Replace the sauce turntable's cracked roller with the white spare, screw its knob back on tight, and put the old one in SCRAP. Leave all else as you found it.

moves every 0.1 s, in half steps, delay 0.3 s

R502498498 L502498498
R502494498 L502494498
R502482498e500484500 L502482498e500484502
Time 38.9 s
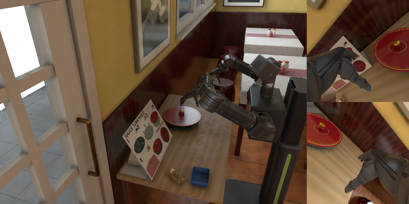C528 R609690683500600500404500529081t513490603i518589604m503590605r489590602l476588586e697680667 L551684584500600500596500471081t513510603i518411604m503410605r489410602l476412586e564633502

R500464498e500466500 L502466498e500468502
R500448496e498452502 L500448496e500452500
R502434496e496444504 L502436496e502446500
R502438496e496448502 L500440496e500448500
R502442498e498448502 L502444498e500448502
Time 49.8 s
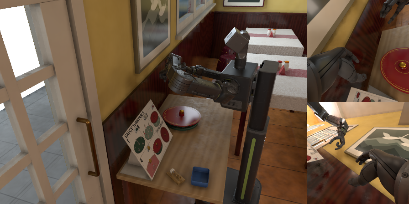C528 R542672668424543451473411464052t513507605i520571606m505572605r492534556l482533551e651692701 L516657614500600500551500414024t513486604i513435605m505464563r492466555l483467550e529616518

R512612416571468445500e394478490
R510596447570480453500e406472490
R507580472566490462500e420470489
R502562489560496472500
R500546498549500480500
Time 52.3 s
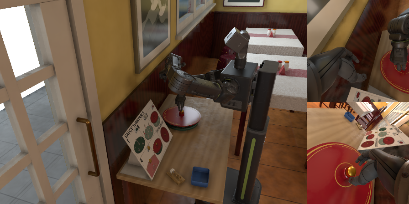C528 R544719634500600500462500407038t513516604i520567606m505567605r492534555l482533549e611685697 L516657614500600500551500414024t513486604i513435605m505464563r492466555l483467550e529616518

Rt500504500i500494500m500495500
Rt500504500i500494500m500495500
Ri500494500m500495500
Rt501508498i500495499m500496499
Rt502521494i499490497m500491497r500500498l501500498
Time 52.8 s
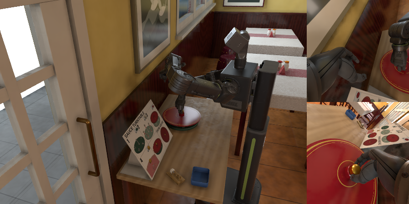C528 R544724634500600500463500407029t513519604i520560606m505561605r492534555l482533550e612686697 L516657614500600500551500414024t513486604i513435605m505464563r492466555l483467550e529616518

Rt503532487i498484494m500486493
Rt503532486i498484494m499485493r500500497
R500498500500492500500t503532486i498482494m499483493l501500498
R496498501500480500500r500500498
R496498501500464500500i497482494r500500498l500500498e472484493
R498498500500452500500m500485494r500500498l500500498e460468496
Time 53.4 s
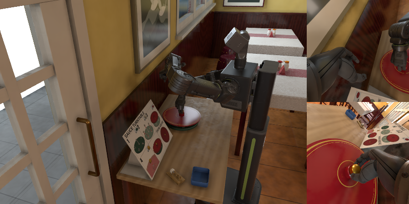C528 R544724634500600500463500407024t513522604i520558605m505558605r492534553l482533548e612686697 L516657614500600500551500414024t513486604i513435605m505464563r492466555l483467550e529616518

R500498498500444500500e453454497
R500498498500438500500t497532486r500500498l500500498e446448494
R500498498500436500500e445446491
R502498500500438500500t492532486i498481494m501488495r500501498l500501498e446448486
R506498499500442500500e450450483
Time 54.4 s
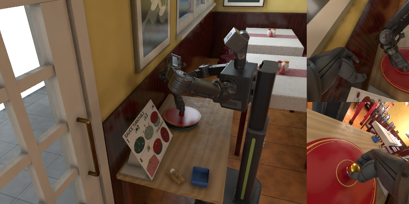C528 R543724633500600500533500405022t518522604i518559605m504554604r492534548l482534543e595671694 L516657614500600500551500414024t513486604i513435605m505464563r492466555l483467550e529616518

R502498500t505521494i496488497m501489496
Rt508520494
R502498500500496500500t509522493i497488496m500488495
R502498502500478500500e482480489
R504498501500452502500t508516496i498491497m499492497e462466475
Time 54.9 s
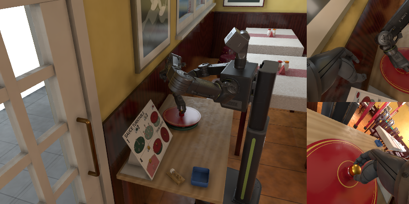C528 R544724633500600500539499408022t504522603i521556605m505558605r491536547l482535543e593669693 L516657614500600500551500414024t513486604i513435605m505464563r492466555l483467550e529616518

R506498499500418502500t508514497i498492498m500493498e431422449
R506500499500390500500e407372412
R504498501502374500500t506517496e394342368 Le498504502
R503498504502368500500t505520495m500496498e408348335
R501498506502368502500e432376324
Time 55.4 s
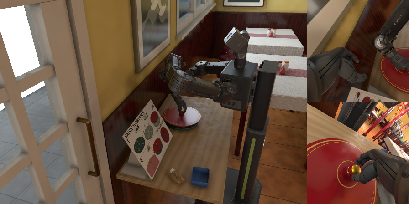C528 R544724633500600499567500425024t509520604i520557605m505557605r491536547l482535543e588663689 L516657614500600500551500414024t513486604i513435605m505464563r492466555l483467550e529616518

R499498506502366502500e458414341
R500498508502366500500i498491498
R501498506502364500500t502516496i498491498m500496499
R501498506502366498500t502512497i499492498m500496499e498484468
R501500504502364500500t504514497i499491498m500495499e502490498
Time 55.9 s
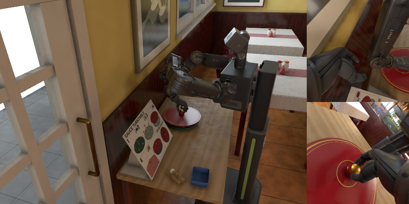C528 R544724633499600500599501513024t512521605i520558606m505557605r491536547l482535543e571635658 L516657613500600500551500414024t513486604i513435605m505464563r492466555l483467550e529616518

R500500502500366500500t504516495e505496524
R500500500500368502500t505519494i499491497m500494498e507496537
R500500500500388502500t505519495e509500543
R500498500498412502500t504518495m500495498e508502539
R500498498498446500500i499491498
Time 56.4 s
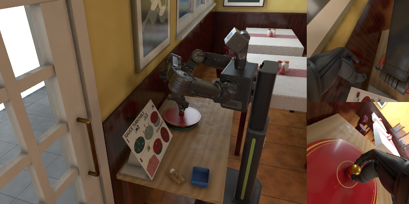C528 R544724634501600500543500590025t511519605i519557606m505556605r491536547l482535543e570630651 L516657614500600500551500414024t513486604i513435605m505464563r492466555l483467550e529616518

hold
hold
hold
hold
hold
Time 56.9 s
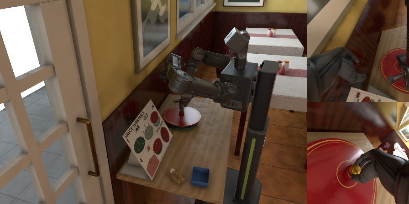C528 R544724633501600500494500600025t512520604i519558605m505556605r491536547l482535543e571629657 L516657614500600500551500414024t513486604i513435605m505464563r492466555l483467550e529616518

R500500500498498502500t502509498i500495499m500498499
R500500500498496502500t500501500i500499500m500499500e499508506
R500498500498500502500t500499500i500501500m500501500
R500500498498508502500t500499500i500502500m500502500
R502500498498530500500t500498500i500503500m500503500e498500488
R502500500500556500500t501498500i500503500m500503500e494500471
R502498500500592500500t501495500i500505500m500506500r500500502l500499503e492500459
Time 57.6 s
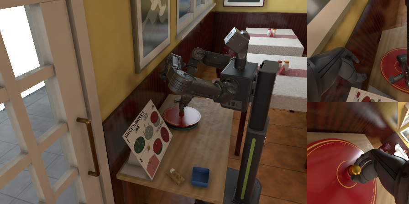C528 R544724634500600500491500600027t512518604i519559606m505557605r491536547l482535543e572629658 L516657614500600500551500414024t513486604i513435605m505464563r492466555l483467550e529616518

R504498499500622500500t501496500r500499503l500499502e491502455
R502498500500640500500r500498506l501498505e492506461
R502498500500648502500t500499500m501501500l500499502e494512481
R500498498500650502500r500500503l501498503e498520509
R500498498498650500500r500500502l501499502e502534551
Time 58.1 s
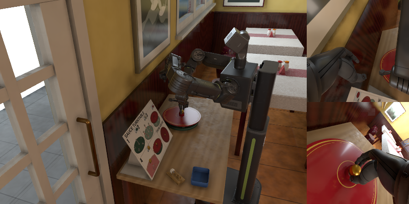C528 R544724633500600500538500592037t513514604i519564606m505564605r491535549l481535544e570630652 L516657614500600500551500414024t513486604i513435605m505464563r492466555l483467550e529616518

R502498500498650500500l501499502e513548597
R505500503498650498500r500500502e530556633
R505500505498652498500l500500501e545552642
R503500504498652498500e561552645
R504498501498652500500e580554647
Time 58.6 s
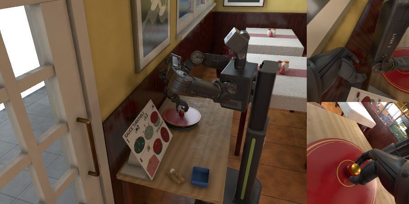C528 R544724633499600500600501508039t513513604i519565606m506565605r491534554l482532549e570634656 L516657614500600500551500414024t513486604i513435605m505464563r492466555l483467550e529616518

R502496502498652500500e587534631 L504498499
R503496504498652500500
R502496502498648500500
R504496499496628501500
R504496499496600503500t500503500i501497499m500498500
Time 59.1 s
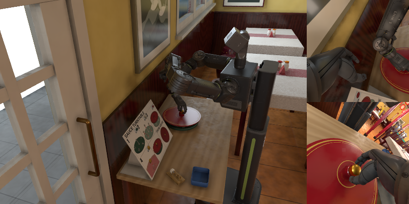C528 R544724633500600502542502409039t513513604i519565606m506565605r491534555l482532550e586643690 L516657614500600500551500414024t513486604i513435605m505464563r492466555l483467550e529616518

R504496499496564503500t500505500i501494499m500496500
Rt500505500i500495500m500496500
R502498500498490500500t500505500i500496500m500496500
R502498500500452500500t500504500i500496500m500496500
R502500502500408500500t500499500i500495500m500496500
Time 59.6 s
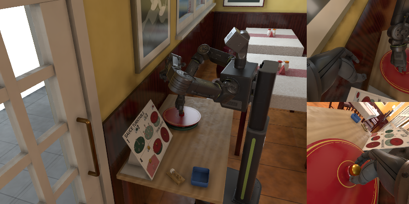C528 R544724633500600501468501405035t513515604i520562605m506563605r491534555l482532550e591633694 L516657614500600500551500414024t513486604i513435605m505464563r492466555l483467550e529616518

R502500502500378500500m500496500
R502500502498358500500t500504499i499499500m500499500
R502498500498350500500t500511498i499496499m500497499r500500499l500501499
R502498500500348500500t501517496i499493498m500494498r500500497l501500498
R504498497500348500500t501516496i499491497m500493497e420478375 Le498502502
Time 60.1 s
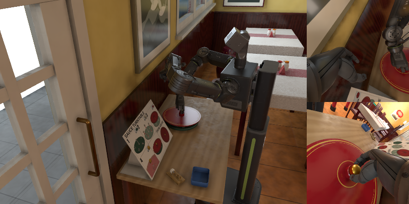C528 R544724633500600501507501400029t513517605i520558606m506558605r491534555l482532550e590642694 L516657614500600500551500414024t513486604i513435605m505464563r492466555l483467550e529616518

R504498497502348500500t501516496i499490497m499492497l501500498e419424337
R502498500502348500500r500500498l501500498e433400318
R502496502504350499500t500517496r500500498e457416333
R503496504504350499500i499491498m500495498r500500498l500500498
R503498504504348499500e493470432
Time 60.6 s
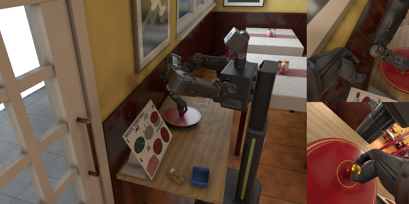C528 R544724633499600499593500462025t514520604i520558605m505557604r491534553l483533547e575643673 L516657614500600500551500414024t513486604i513435605m505464563r492466555l483467550e529616518

R503498504502348500500t498516496r500500498l500500498e501478475
R503498504502348502500e504488509
R500498502500352502500e506494529
R502498500500372502500r500501498l500501499e508498541
R502498500500400502500t500513497i499493499m500495499r500501499e508502541
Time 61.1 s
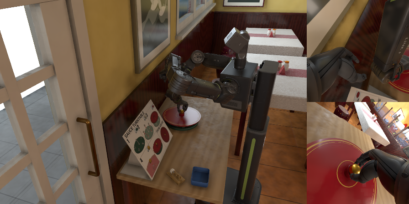C528 R544724633501600499575500567025t514520604i520558605m505557604r492534550l482533545e570631650 L516657613501600500551500414024t513486604i513435605m505464563r492466555l483467550e529616518

R502498500500436502500t500504499i500498499m500498499r499500500l500500501
R502498500500466502500t500499500i500501500m500500499r500499501l500499501
R502500500500486500500t500498500m500501500
R502498500500494500500t500498500i500501500m500502500
Rt500498500i500502500m500502500
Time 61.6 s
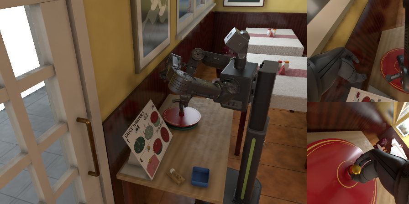C528 R544724633500600500498500600026t512520604i520558606m505557605r492534548l482533544e571630657 L516657614500600500551500414024t513486604i513435605m505464563r492466555l483467550e529616518

Rt500495500i500505500m500505500r500500501
Ri500505500m500505500r500500503l501500501
Rt500497500l500501503
hold
R502500502500514500500r500500502l500500503
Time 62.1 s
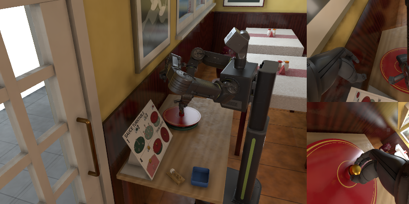C528 R544724633500600500491500600032t512516604i520562605m505561605r492533549l482532544e572629657 L516657614500600500551500414024t513486604i513435605m505464563r492466555l483467550e529616518

R502500502500538500500e495506487
R502500502500572500500r500500502l501499502e492506469
R502500502500608500500e491502457
R502500500500634502500r500500501l500500501e492506459
R502498498500646502500r500500501e493508467
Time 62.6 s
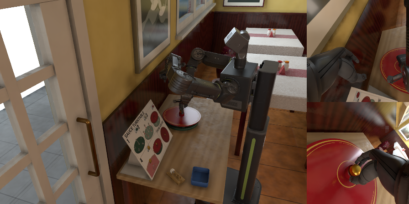C528 R544724633500600500499500600039t512513604i520565605m505565605r492533553l482533548e571630657 L516657614500600500551500414024t513486604i513435605m505464563r492466555l483467550e529616518

R502496498500650502500e496512489
R500496498498652500500
R500498500498652500500e508536570
R502500502498652500500e521554616
R503500504498652498500e538560641
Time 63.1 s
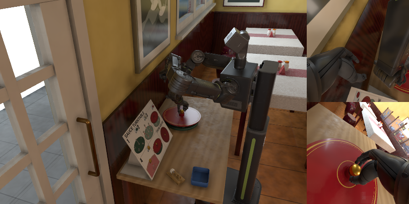C528 R544724633500600501579500561039t512513604i520565605m505565605r492533555l482532550e570631650 L516657614500600500551500414024t513486604i513435605m505464563r492466555l483467550e529616518

R503500505498652498500e553550644
R505498505498652498500e570552645
R503498504500652500500e582536635
R502498502498652500500
R502496502498652500500
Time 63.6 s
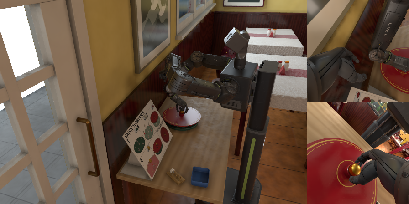C528 R544724633500600500589501455039t512513604i520565605m505565605r492533555l482532550e575639671 L516657614500600500551500414024t513486604i513435605m505464563r492466555l483467550e529616518

R504496501496640501500
R504494499496616503500
R504496499496582503500t500505500i500495500m501496501
R502496500498548502500
R502498502498510500500t500505500i500495500m500496500
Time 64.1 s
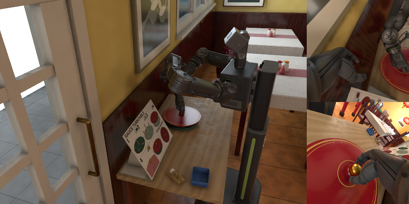C528 R544725633501600501491501400039t512513604i520565605m505565605r492533555l482532550e591636694 L516657614500600500551500414024t513486604i513435605m505464563r492466555l483467550e529616518

R502498502500472500500t500505500i500495500m500494500
R502500500500430500500t500504500i500495500m500494500
R502500500500392500500t500499500i500494500m500495500
R502500502500366500500t500504499i500498499m500498499
R502500502498352500500t500511498i499496499m500496498r500501498l500501499
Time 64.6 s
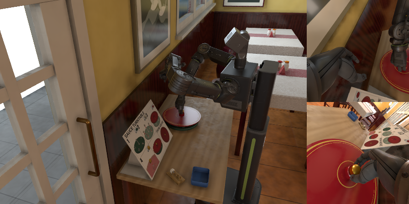C528 R544724633500600500470500405029t513518605i520560605m505560605r492533555l482532550e591633694 L516657614500600500551500414024t513486604i513435605m505464563r492466555l483467550e529616518

R502500502498348500500t500518496i499493498m500493497r500500497l501500498
R504498499500348500500i499492498l501500498e426514396
R504498497500348500500t500517496i499490498m500491497r500500498l501500498e421454359
R504498497502348500500r500500498l500500498e427414329
R502498500502348500500t500517495r500500498e444410321
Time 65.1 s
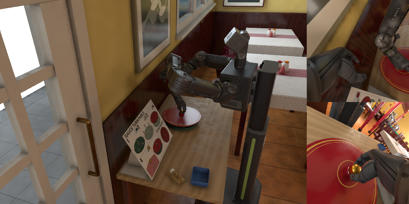C528 R544724633499600500558500419026t513520605i520558606m505558605r492534553l482533549e583646686 L516657614500600500551500414024t513486604i513435605m505464563r492466555l483467550e529616518

R502498502504348499500t499518495i499492498r500500498l500500498
R503498504504348499500
R503498504502346500500r500500498l500501498e495478452
R503498504502346500500e502482491
R502498502502346500500e504494520
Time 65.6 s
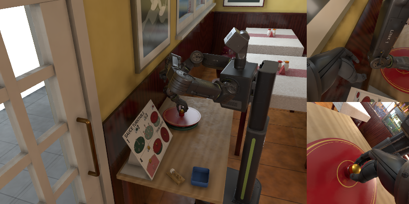C528 R544724633499600499599501516025t514520605i520557606m506557605r492533550l482533546e570633656 L516657614500600500551500414024t513486604i513435605m505464563r492466555l483467550e529616518

R502498500500360502500r500501499l500501499e507498537
R502500500500384502500e508502541
R502500500500418502500t500509498i499496499m500496499e507504535
R502498500500452502500t500499500i500499500m500499500r500499501l500499501
R502498500500490500500i500501500m500501500
